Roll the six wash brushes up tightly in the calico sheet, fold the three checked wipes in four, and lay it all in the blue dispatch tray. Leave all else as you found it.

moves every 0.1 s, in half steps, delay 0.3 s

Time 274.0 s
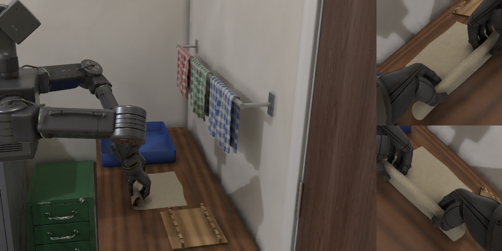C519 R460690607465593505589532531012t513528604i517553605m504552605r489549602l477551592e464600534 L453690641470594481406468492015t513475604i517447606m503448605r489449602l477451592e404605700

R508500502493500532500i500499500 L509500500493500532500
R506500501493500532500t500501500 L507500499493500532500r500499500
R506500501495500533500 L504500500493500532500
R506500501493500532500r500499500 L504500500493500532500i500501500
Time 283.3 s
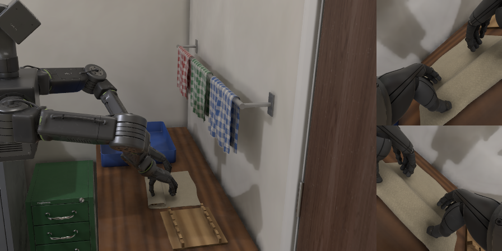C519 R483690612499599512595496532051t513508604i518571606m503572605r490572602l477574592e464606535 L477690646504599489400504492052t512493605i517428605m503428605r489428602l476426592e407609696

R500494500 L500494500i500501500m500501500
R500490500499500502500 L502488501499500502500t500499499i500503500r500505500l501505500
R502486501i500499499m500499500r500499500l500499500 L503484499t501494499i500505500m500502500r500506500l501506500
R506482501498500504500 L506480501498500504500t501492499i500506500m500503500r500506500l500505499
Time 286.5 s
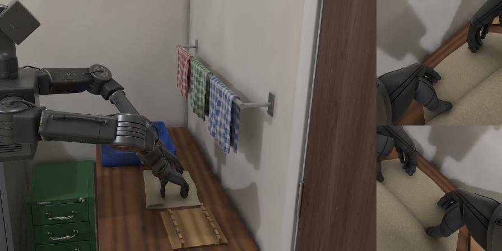C519 R492693614494599511595502532057t513505604i518575605m503575605r490575602l477576591e464607538 L488693648500599487400499492058t513495604i518425605m504425605r489425602l477424591e414608690

R495502497500500500500t500494500 L492504498500500500500t500503500
R495504497t500493500i500503500m500508500r500504500l500503499 Lt500504500i500496500m499493500r500497500l499496498
R494504499t500493499i500504500m500509500r500504500l500504498 L494504499t500503500i500497500m499493500r500497500l500497498
R492504498 L494504499i500497500r500497500l500497499
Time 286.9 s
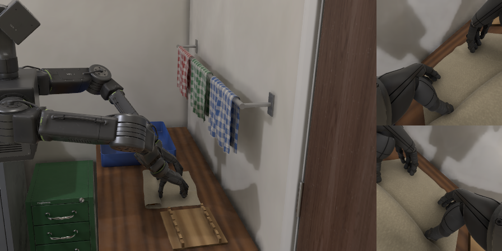C519 R491693614495599511595501532068t513499605i518578606m504581605r490579602l477579590e464608538 L487693648500599487400499492068t513501605i518422605m504419605r490421602l477421590e414608691

Rt499495499i500503500m499508500r500503500l500504498 L494504499t500504500i500497500m500494500r500497500l500499500
R495504497500500500500m499505499 L494504499m500495500r500497500l500499500
R495504497t500496499i500503500m499505499r500503500l499504498 L492504498500500500500t500504499i500497500m500494500r500497500l500498499
R495504497t500498499 Lt500503499
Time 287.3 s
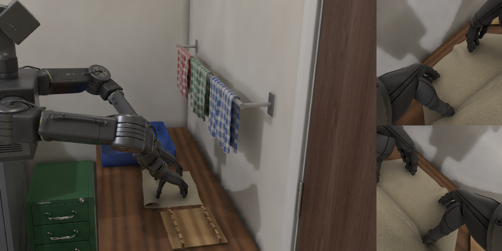C519 R490693613495599511595501532080t513492604i518583606m504587605r490583602l477581589e464608538 L486693647500599487400499492075t513504605i518417605m503414605r490417602l477417588e413609691

R493502497t500497499i500503500m500505500r500503500l499503498 L493504497t500505499i500497500m499495500r500497500l500497498
R492502498m500504500 L493504497t500505499
R492502498t500496498i500502499m500504499r500503500l500504498 L493504497t499505498i500499500r500497500l500497499
R494502499500500500500m499503499 L492504498t500506498i500498500m500496500r500497500
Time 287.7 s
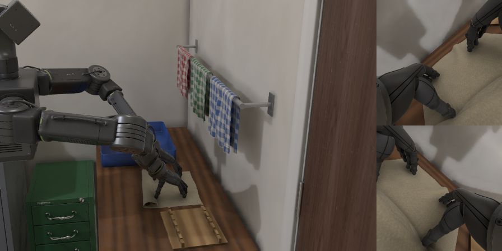C519 R490693613496599511595500532081t513490603i518587605m503590605r489586602l477584588e464608537 L485693647501599487400500492081t513507604i518414605m504410605r490414602l476415588e412609692

R494502499m499502500 Lr500498500
R495502497t501496499 Lt500506498m500498500
Rt500498500m500500501 L495502497t500504498
Rt501499500m500499501 Ll500499500
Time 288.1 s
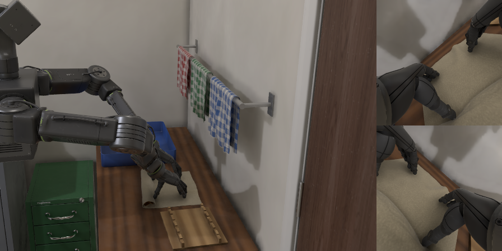C519 R489693613496599511595500532081t513489603i518586605m503593604r489590602l477587586e464608537 L484693647501599488400500492081t513510603i518412605m503408605r489410602l477413586e412609692

Rt500501500m500497501 L496502498500500500500m500501500
Lt499500500
Rt499502501m500496501 Lt500499500m501503500
Rm500495501 Lt500499500
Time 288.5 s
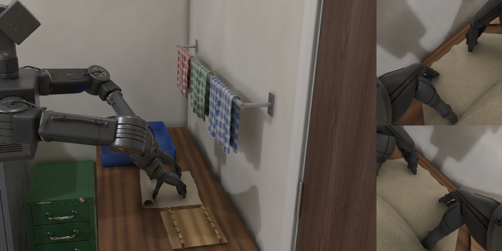C519 R488693613496599511595500532081t513487602i518586605m503594605r489590602l477588586e464608537 L484693647501599488400500492081t513514602i518413605m503407605r489410602l476412586e412609693

Rm499494501 Lt500499500m500503500
Lt500498501
Rm499494501 Lm500503501
Rm500494501 Lm500503501
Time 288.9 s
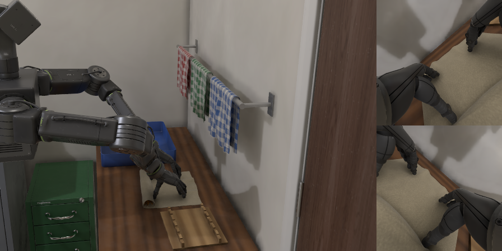C519 R488693613496599511595500532081t512489603i518586605m504593605r489590602l477588586e464608537 L484693647501599488400500492081t512513602i518413605m504408605r489410602l477413586e411610693

Lm500504501
Rm500494502
Lm500504501
hold
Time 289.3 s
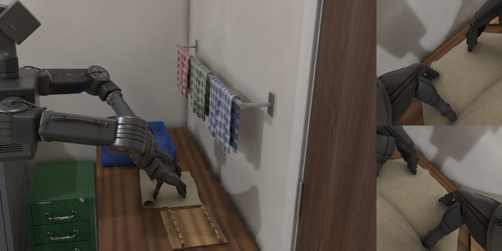C519 R488693613496599511595500532081t512489603i518586605m503590605r489590602l477588586e464608537 L484693647502599488400500492081t512511603i518412605m504409605r489410602l477413586e411610693

R498502499
R500500500500500500500e500494504 L502498501m499504501
R504498502 L504496500500500500500
R508494502501500498500 L506494501501500498500
R510492503t500501501i500501500m500497500r500499500l500499501 L509492500t500497501i500501500m500503500r500501500l500501501
R514490502t500504501i499500500m500501499r500494500l500496502 L513490502r500503500
R516490503501500498500t500501501i500501500r500496500l500497502 L517490502501500498500r500501500
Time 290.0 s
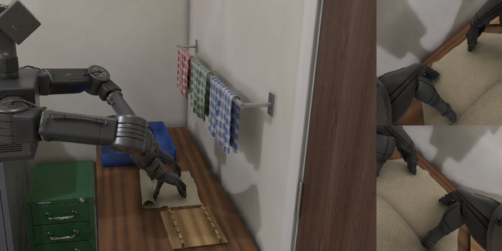C519 R489693613497599511595499532081t512489603i518586605m503587606r489590602l477588586e464608537 L485693647502599488400501492081t512511603i518412605m503412605r489410602l477413586e411609693

R521490503t500503501i500499500r500497500l500498501 L521490503t500497501r500506500l500504502
R522490504t500505502m500499500r500497500l500497502 L522492504t500493502i499500500m500501500r500506500
R525492503t500503501i500499500m500497500l500499500 L522492504t500498501i500499499m500503500r500502500l500501500
R524492505t500505500i500500499m500495500r500497500l500499501 L522492504t500498500i500500499m500505500r500503500l500501501
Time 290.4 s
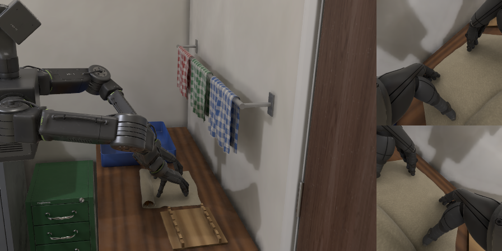C519 R492691614498599512595498532081t512491604i518586605m503587605r489585602l477585587e464607537 L487691648503599488400502492080t512508604i518417606m503415605r490412602l477414587e412609692

R522492504i500501499m500495500r500496500 L522492504t500498499m500505500r500504500e517490484
R522492504i500501499m500495500r500496500l500496502e499492511 L522492504i500500499m500505500r500505500l500504502
R521494503t500503500i500496499m500495500r500496500l500499501 L521494503t500497500i500504499m500504500r500505500l500501501
R519496502t500505500i500497498m500495500r500496500l500498501 L517496502t500499500i500500499m500501500r500502500l500503501
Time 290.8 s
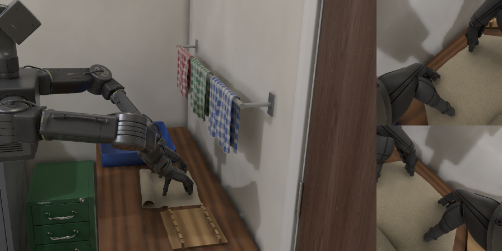C519 R496690615498599512595498532072t513497605i517580607m503583605r490582602l477583588e464607538 L491690648503599488400502492072t512504605i517420607m503419605r490418602l476417588e414608690

R517500502i500508498m500495500r500496500l500497501 L514500502t500494501i500495499m500501500r500501500
R514500502t500504500i500512498m500495500r500496500l500496502 L514500502t500497500i501495499m500503500r500503500l500502501
R513502502t500504500m500495500r500496500l500497501 L514500502t500496500i500504499m500505500r500505500l500504501
R513502502t500504500m500495500r500496500l500494501 L513502502t500497500i500509499m500505500r500505500l500504500
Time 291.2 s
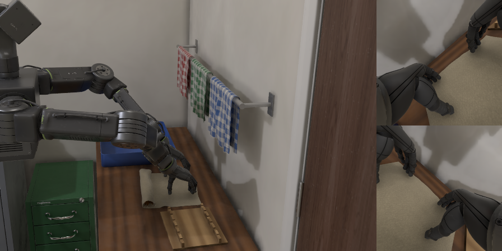C519 R499690615498599512595498532063t513502605i517576606m503577605r490576602l477580590e464606540 L495690649503599488400502492066t512501605i517422606m503422605r490423602l477422591e416606688

R513502502t500504500m500495500r500496500l500493501 L513502502t500497500i500509499m500505500r500505500l500505500
R513500502t500504500m500496500r500496500l500494500 L513502502t500496500i500503500m500505500r500505500l500503500
R513500502t500504500m500496500r500496500l500496500 L513502502i500505500m500505500r500505500l500503500
R513502502t500504500m500496500r500496500l500497500 L513500502t500496500i500505500m500505500r500505500l500504500
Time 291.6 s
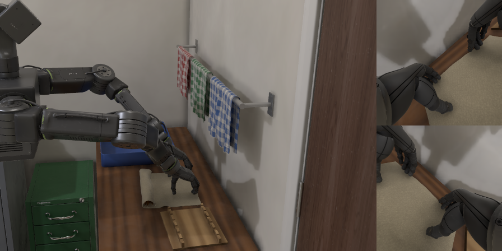C519 R502690616498599512595498532059t513506605i517584606m503571605r490571602l477574592e464606541 L497690650503599488400502492057t512496605i517426605m503428605r490428602l477428592e418607686

R513502502t500504500m500496500r500496500l500497500 L511500501t500496500m500505500r500504500l500504500
R510502503t500504500 L510500503i500505500r500503500
R508500502t500504500 L506502501t500496500
R504500500i501500500m500499500r500505500l500505500 L504500502t500496500
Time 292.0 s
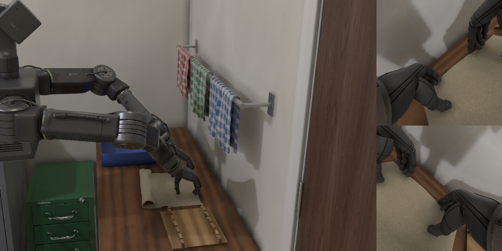C519 R504691616498599512595498532052t513511605i517584606m503566605r490566602l477568592e463607542 L500691650503599488400502492046t512492605i517432605m503434605r490434602l477432592e419607685

Rt500499500i500503499r500502500l500502500 Lt500499500
Rt500501500i500498499r500498500l500498500 Lt500494499i500504499m500502499
Ri500493499 L499498497t500498500i501500500m500499500
Rt500501500r500498500 Li500499500m500499500
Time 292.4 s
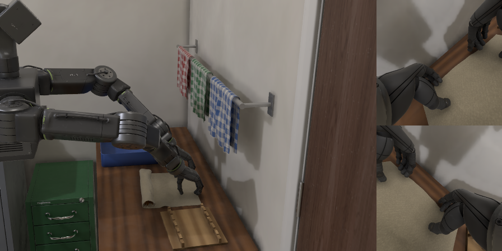C519 R506691617498599512595498532046t513515605i518583606m503564605r490567602l477569592e463608543 L501691651503599488400502492038t512487605i517436605m503436605r490436602l477434592e420608684

Ri500495498
Ri500494499
Ri500489500
R498500499t500507499i500498500m500499499 L498500499
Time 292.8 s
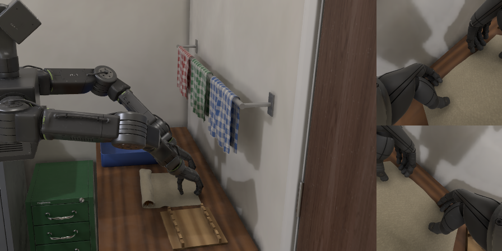C519 R506691617498599512595498532042t513515605i517575606m503563605r490564602l477566592e463608543 L501691651503599488400502492036t512485605i518437605m503436605r490436602l477434592e420608683

R498506499t500499500i500499500m500501500 L498506499
R497512501t500498500i500496500m500501500 L496514498
R497516501 L497518496
R497516501t500499500 L497518496
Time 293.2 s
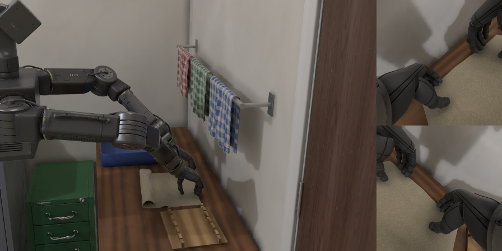C519 R506691617498599512595498532035t513518604i517569605m503563605r490564602l477566592e463608543 L501691651503599488400502492036t512485605i517436605m503436605r490436602l477434592e420608683

R497514501 L497514496
hold
R500510500 L498510499t501500500
R500508500 L500508500
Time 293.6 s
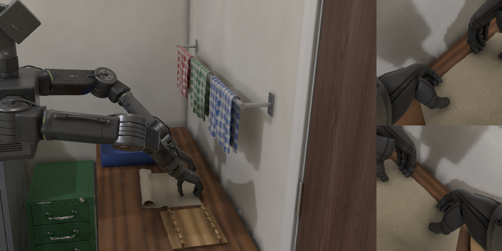C519 R506693617498599512595498532036t512515604i517564605m503564605r490564602l477566592e463609544 L501693650503599488400502492036t512485605i517436605m503436605r490436602l477434592e420609683

Rt501499500m500499501 Lt502501500m500501501
R498506499t500502500i500497500m500497501r500497500l500497500 L500506500t502498500i500503500m500503501r500503500l500503500
Rt501508499i500495499m500499500r500494500l500494500 L496506500t502491499i500504500m500501500r500505500l500505500
R495506497t502522495i500489498m500495499 Lt503478495i500511498m500504499r500505500l500505500
